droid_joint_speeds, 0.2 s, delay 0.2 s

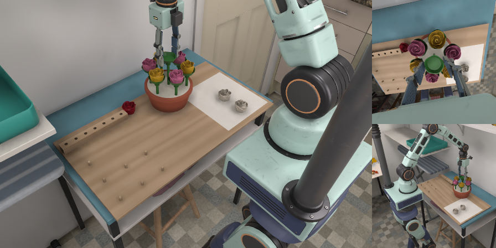R joints 0 35 -6 97 4 48 -14, 543 -44 990, 0 -1 -100, 11 -99 1, 59. Torso joints 427. Base. Camera -146 531 1586, 50 -49 -72, -67 -74 3

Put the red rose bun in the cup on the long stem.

[0.00, -0.06, 0.00, -0.02, -0.01, 0.07, 0.00, 0.54, 0.001, 0.000, 0.000, 0.00]
